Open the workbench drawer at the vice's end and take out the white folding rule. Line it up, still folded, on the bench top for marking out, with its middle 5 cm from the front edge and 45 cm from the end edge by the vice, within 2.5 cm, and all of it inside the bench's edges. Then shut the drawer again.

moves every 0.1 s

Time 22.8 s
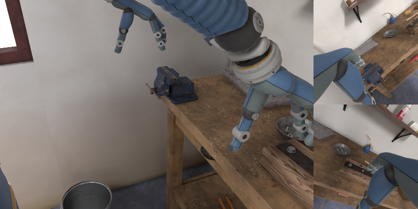C529 R568600392500600500598500522153t526483696i537667699m507668700r478668694e455481326 L483593542500600500402500478154t526517696i537333699m507332700r478331694e421474451

R499498498 L499498498
Lt511494502i500495498m500498500
R499499499 Lt559458501i503476489m500486498r499494498
Lt592411479i506455473m500464493r498481493
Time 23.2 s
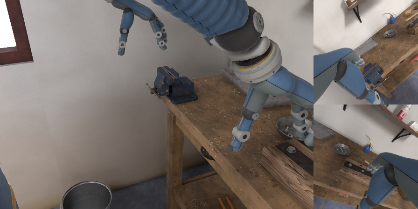C529 R568600391500600500598500522153t526483696i537667699m507668700r478668694e455481326 L482593542500600500402500478147t566494700i539320693m507323699r477328693e421474451

R498499499 L499498499t579372447i509447461m501446481r494454477
Lt516365426i507464471m501443468r494454474
Lt472404442m501469479r494463473
Lt470456474i501492491m500481482r497486487
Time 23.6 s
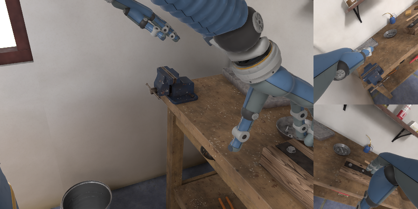C529 R568600391500600500598500522153t526483696i537667699m507668700r478668694e455481326 L483593542500600500402500478048t605343623i546277662m508262670r470275662e420474451

Lt485489495i500500498m500494493
Lt498500501i498527515m500513509r501507506
Lt504504503i496564517m500557526r503536520
Lt507507504i496581502m501583517r505569518
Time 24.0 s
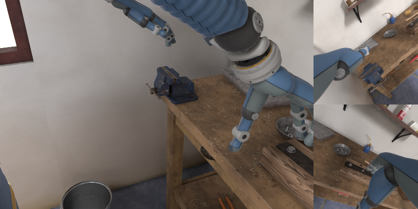C529 R568600392500600500598500522153t526483696i537667699m507668700r478668694e455481326 L483593542500600500402500478004t600342624i543327682m508298687r472298677e421474451

Lt507507504i497561488m501578500r505574504
Lt505504501i499528488r503555491
Lm500518496r501528492
Lt501501501m500509495r500513496
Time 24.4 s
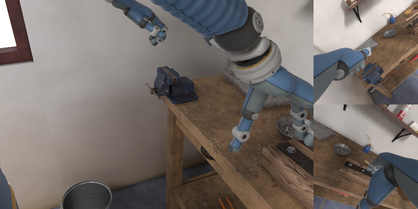C529 R568600391500600500598500522153t526483696i537667699m507668700r478668694e455481326 L482593542500600500402500478000t606347626i541370668m509359681r476369672e421474451

Lt500501501r500507496
L499498497499499499500
L499499495498498499500
L498501491495495499500
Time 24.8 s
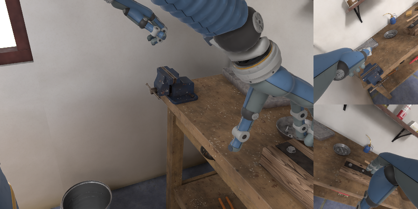C529 R568600392500600500598500522153t526483696i537667699m507668700r478668694e455481326 L482593541501600498403500477000t606348627i541370668m509364677r476374669e420473451

L497503486492493498500
L496506479488489496500
L494508473484485495500
L490513465480482494500
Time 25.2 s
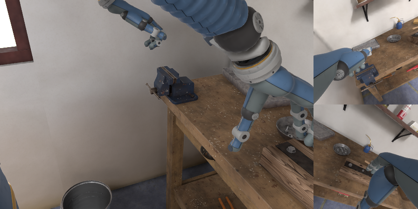C529 R568600392500600500598500522153t526483696i537667699m507668700r478668694e455481326 L482596533507598482408500462000t606348627i541370668m509364677r476374669e419473451

L486517460477480494500
L482522455475478493500
L480525453473477493500
L480528452473477493500
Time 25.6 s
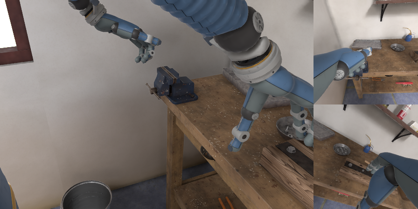C529 R568600391500600500598500522153t526483696i537667699m507668700r478668694e455481326 L477604515526587457422493437000t606348627i541370668m509364677r476374669e415470453

L481531452473478493500
L483535452473478494500
L486538452473478494500
L492541453473478494500e518527541
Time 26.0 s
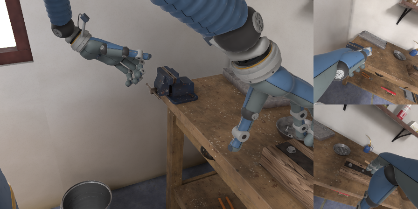C529 R568600391500600500598500522153t526483696i537667699m507668700r478668694e456481326 L473617497549566443442476422000t606348627i541370668m509364677r476374669e414471463

L497543455473478494500e525538544
L505545459473478494500e531549547
L513548461473478494500e533559548
L523550465473478493500e535568546
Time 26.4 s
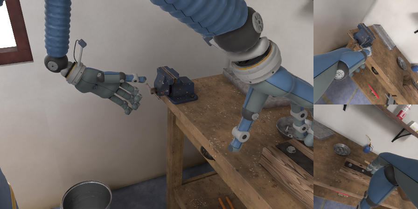C529 R568600391500600500598500522153t526483696i537667699m507668700r478668694e455481326 L477632482572540443462453420000t606348627i541370668m509364677r476374669e424488480

L533553467473478493500e535576540
R499498498 L545555471474478493500e533580533
L555557474474478494500e531581522
L567558478474478494500e528580513
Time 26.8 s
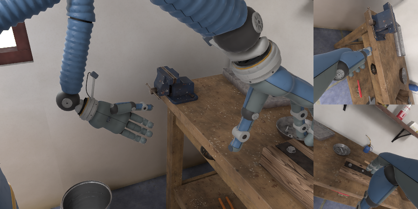C529 R568600391500600500598500522153t526483696i537667699m507668700r478668694e455481326 L496652473590514458478431431000t606348627i541370668m509364677r476374669e436518494

L577560482474478494500e527580501
R499499499 L582559486475479495500e524573493
L582555489477481496500e520566487
L574546492481484498500e516555483
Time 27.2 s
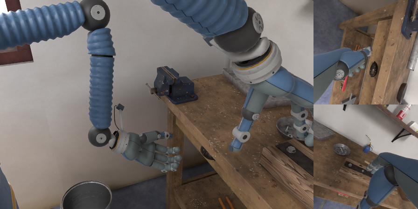C529 R568600391500600500598500522153t526483696i537667699m507668700r478668694e455481326 L526673471598493483486414452000t606348627i541370668m509364677r476374669e445548494

L564537494485487500500
L548526496489491501500
L533516497493495502500
R498498499 L519508497497498503500
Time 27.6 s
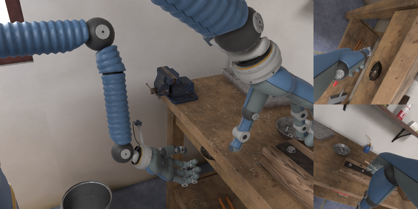C529 R568600391500600500598500522153t526483696i537667699m507668700r478668694e455481326 L542683471599489496489408462000t606348627i541370668m509364677r476374669e448564489

hold
L504497498500501502500
hold
hold
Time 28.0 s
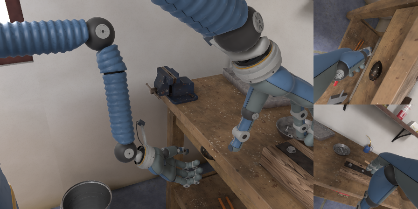C529 R568600391500600500598500522153t526483696i537667699m507668700r478668694e455481326 L544684471600491496490408463000t606348627i541370668m509364677r476374669e449563489

hold
L500498499
hold
L500496498
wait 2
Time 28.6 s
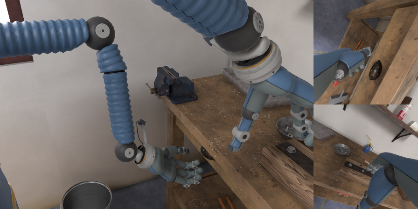C529 R568600392500600500598500522153t526483696i537667699m507668700r478668694e455481326 L544683470600491496490408463000t606348627i541370668m509364677r476374669e449563488

L499498499
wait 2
L506497502
L513496505
L518496507
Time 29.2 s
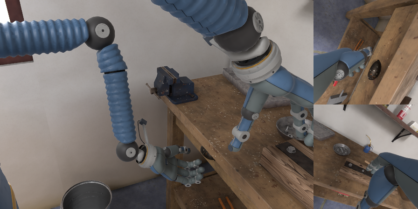C529 R568600392500600500598500522153t526483696i537667699m507668700r478668694e455481326 L546683471600491496490408463000t606348627i541370668m509364677r476374669e449563488

L518496508
L516495507e503500494
L513493506
L508490503
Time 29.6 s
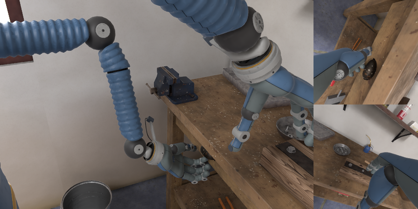C529 R568600392500600500598500522153t526483696i537667699m507668700r478668694e455481326 L553682474599491496490408463000t606348627i541370668m509364677r476374669e449562488

L503487501
L501485499
R497499499 L501485499
R489503503500499499500 L501486499
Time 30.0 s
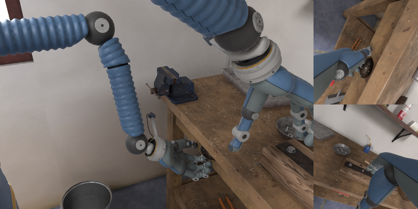C529 R568600392500600500598500522153t526483696i537667699m507668700r478668694e455481326 L554678475600492496491407463000t606348627i541370667m509364677r476374669e449558488

R479508507500498499500 L500486499
R470512512501497499500 L498489499
R466513513501497499500 L494493497i500501500
R464514514500497499500 L486496494
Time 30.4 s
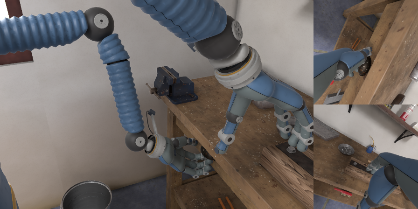C529 R559604395501600501597498525153t526483696i537667698m507668700r478668694e449478331 L553675474600492496491407463000t606348627i541369668m509364677r476374669e448555489

R465514513500497499500 L476498489
R464514513500497500500 L464499485i500505498e501500498
R464514513500497500500 L451500480m500502500
R463513513500497500500 L440500475i498510495
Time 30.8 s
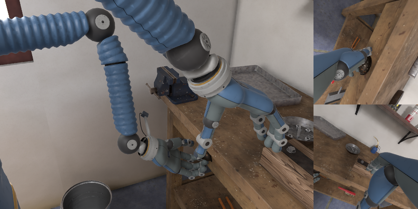C529 R547610401503600501596497528153t526483696i537667698m507668700r478668694e439475342 L546674471599488493486408462000t606348627i543364671m509363678r476374669e448556490

R463513513500496500500 L435500473i498510496
R464514514500496500500 L433501473i498511496m499503499e502503497
R466514513500497500500 L436500473i498512495m499503499e503505495
R474511510500498500500e498508514 L449500478i498512495m500504499
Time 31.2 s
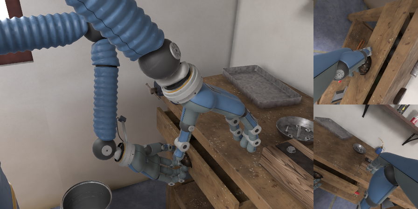C529 R534615406505600502594495533153t526483696i537667698m507668700r478668694e429475353 L525674463599488493487408462000t606348627i542365670m508364677r476374669e448557491

R482507507500498501500 L462500483i498513494
R488504504e513505495 L473499487i499512494
R489503503500499501500e515503493 L476499488m500501500
R488504503e514503494 L475498488i499512494
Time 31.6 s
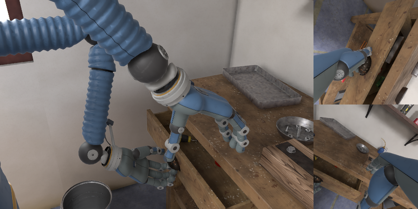C529 R529618408504600502594496534153t526483696i537667698m507668700r478668694e426476355 L516675459599488494487408462000t606348627i542369668m508366677r476374669e448560490

R487503504500499500500e514503494 L473498488m500501501
R485504504e516503491 L470498486i498512494
R482506504500498500500e518502488 L467498485m500500501
R481508505501498499500e524502483 L464498483i498512494
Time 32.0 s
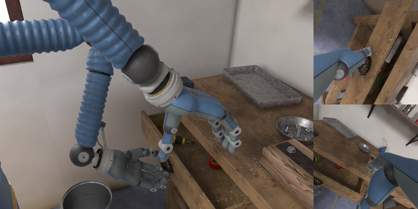C529 R524620410504600501593496535153t526483696i537667698m507668700r478668694e424476356 L509675456599488493486408462000t606348627i541369668m508366678r476374669e448562489

R481508506501498499500e532501474 L462498483
R477510507502498499500e539503468 L455498480i499513494
R471515507501497500500e537508474 L446498476
R465517510501496500500e541512474 L438498473m500500499
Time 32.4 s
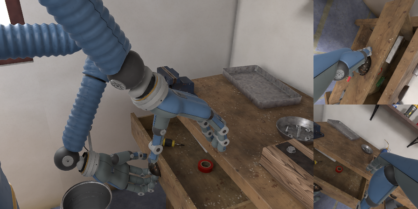C529 R517623414507600502592493537153t526483696i537667698m507668700r478668694e436474343 L496675451599488493487408462000t606348627i541369667m508365678r476374669e449567487

R463517511500496501500e541517477 L436498472m500499499
R464517511500496501500e539521482 L440498474
R465517512500496501500e529520493 L447498476i498514495
R466516513501496501500e518517504 L455498480
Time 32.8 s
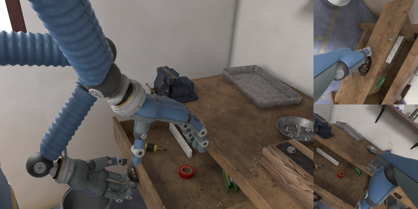C529 R504629419508600503591491541153t526483696i537667698m507668700r478668694e448479336 L477675443599489493487408462000t606348627i541370667m508365677r476374669e450579482

R465516513501496501500 L462498483
R467515512501496501500e511515511 L468498485
R469513510500497500500e517519505 L472498486
R478509506500498500500e519518500 L477498488
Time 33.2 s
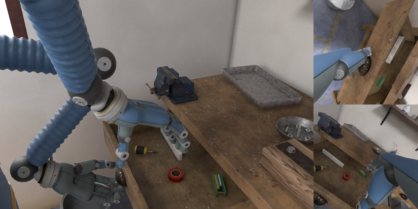C529 R492635424509600504589491545153t526483696i537667698m507668700r478668694e451483339 L467675439599489493487408462000t606348627i541370667m508364677r476374669e450587479

R489504502
hold
hold
hold
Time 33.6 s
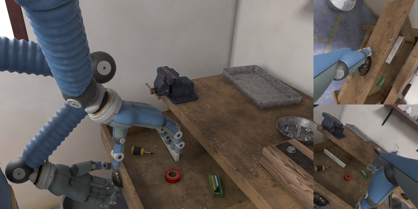C529 R490636425509600504588491546153t526483696i537667698m507668700r478668694e454486339 L465675438599489494487408462000t606348627i541371667m508364677r476374669e449589478

Li499512495
hold
R498497498
R497497497
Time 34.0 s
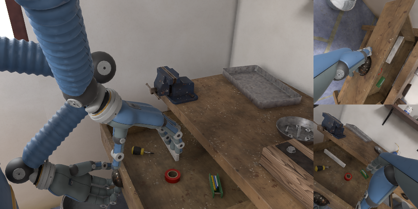C529 R490636425508600504588491546153t526483696i537667698m507668700r478668694e454486338 L465675438599489494487408462000t606348627i541371667m508364677r476374669e449589478

hold
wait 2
Li499511496
Le494501513
L493498494e486508526
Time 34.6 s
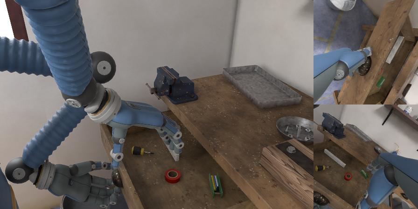C529 R489636425508600504588491546153t526483696i537667698m507668700r478668694e454485338 L465675438599489494487408462000t606348627i541371667m508364677r476374669e449589478

Le479513535
R499498499 Le476514538
Li498511496e474515536
Le473515535
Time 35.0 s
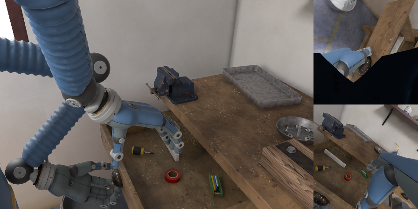C529 R489636425508600504588491546153t526483696i537667698m507668700r478668694e454485338 L465676438599489494488408462000t606348627i542371667m508364677r476374669e441594490

R499498498 Le471516535
Li498510496e469517534
Le468517532
Le467517529
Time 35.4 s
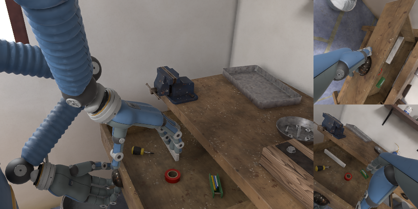C529 R489636425508600504588491546153t526483696i537667698m507668700r478668694e454485338 L465676438599489494488408462000t606348627i541371667m508364677r476374669e431601501

L493497495e474513522
Le485507513
hold
Li498509496
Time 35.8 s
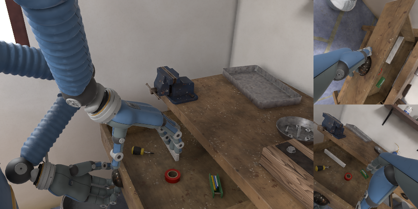C529 R489636425508600504588491546153t526483696i537667698m507668700r478668694e454485338 L465675438599489494487408462000t606348627i541371667m508364677r476374669e425604506

hold
hold
R501503505501500499500t500507502i500493501m500492500r500493500 L495499495
R504507512503500499500t500511502i500489501m500488500r500488500 L496500495
R505511518503501498500t500511501i500488500m500488500r500488500 Li499509496
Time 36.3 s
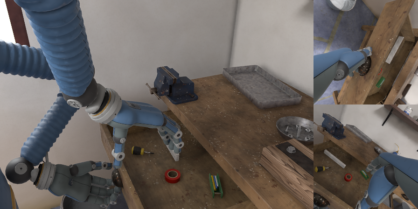C529 R490637427509599505588490546145t527489698i537659700m507661700r478661694e455487339 L465676438599489494487408462000t606348627i540372667m508364677r476374669e425604507

R506512519504501498500t500512500i500488500m500488500r500488500e519528510 L496499495
R506511519504501497500t500510499i500488500m500488500r500488500e525532505 Li499507497
R506511518504501498500t500511500i500487500m500488500r500488500e525532503
R506511518504501498500t500512500i500488500m500488500r500488500e518529508 Li499506498
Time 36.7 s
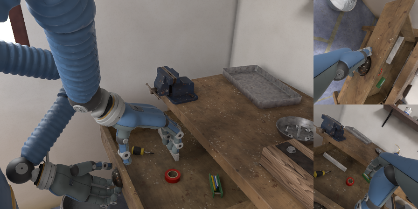C529 R493642435511599509589486544115t527503698i537643700m507645700r478646694e461496342 L465676438599490494488408462000t606348627i541372667m508364677r476374669e425604507

R506511518504501498500t500513500i500488500m500488500r500488500e518531507
R505511519504500497500t500511500i500487500m500488500r500488500e522535503 Li499505498
R506511518504500497500t500510500i500488500m500488500r500488500e520535504
R506511518505501497500t500510500i500488500m500488500r500488500 Li500505498
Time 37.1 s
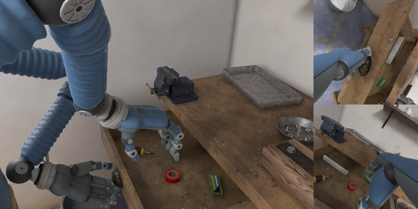C529 R495647442514598512588482543085t527518698i537627700m507630700r478630694e467507344 L465676438599490494488408462000t606348627i541372667m508364677r476374669e425604507

R506511518505501498500t500510500i500489500m500488500r500488500
R506510519505501498500t500509500i500495500m500495500r500495500e512531507 Li500504498
R505511518504500497500t500509500i500496500m500495500r500495500e516537503 Li499504499
R505511518504501497500t500501500i500498500m500498500e514536504
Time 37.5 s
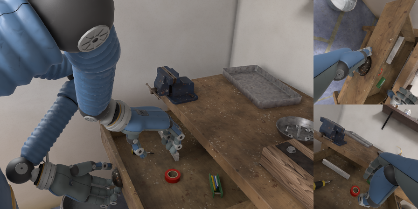C529 R498651450516597517588478541063t527529698i537618700m507619700r478620694e471517346 L465676438599490494488408462000t606348627i542372667m508364677r476374669e425604506

R506511518504501497500t500509499i500492499m500495499 Li499504499
R506511519504501498500t500501500i500499500m500499500 Li499503499
R505511519504500498500t500510498i500496499m500497499
R506510518504500497500t500499500i500504500m500501500e507532507
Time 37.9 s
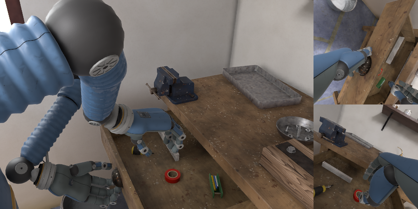C529 R501656458519596520588474539054t527535697i537613699m507616699r478618694e473526350 L465676438599490495489408462000t606348627i542371667m508364677r476374669e425604506

R505510518504500497500e510538503 Li498503498
R506511518504501497500i500504501m500501501e508538504
R506511518505501498500
R506511519505501497500
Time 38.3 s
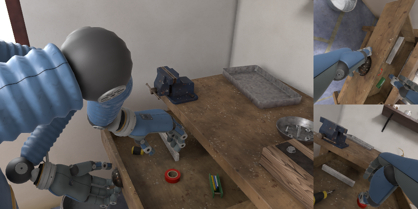C529 R503661465522595524588470537057t527534698i537617700m507617700r478618694e475537352 L465676438599490495489408462000t606348627i541371667m508364677r476374669e425604506

R506511518505501497500 Li499503499
R505511518504501497500
R505511518504500498500e499533510
R505510519504500498500e502538504 Li499503499
